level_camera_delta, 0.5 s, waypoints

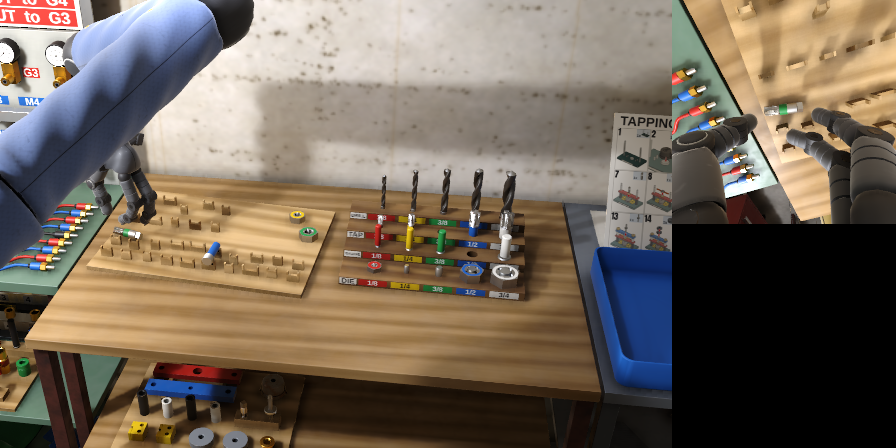R -438 893 1476, 0 100 1, 85 0 -53, 54, tips 0 -47 177, 15 45 178, -15 14 171. Base. Camera 967, 0 53 85, 100 -1 0

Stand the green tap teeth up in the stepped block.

R500500501500500500489t500500500i500500500m500478489 B500500500
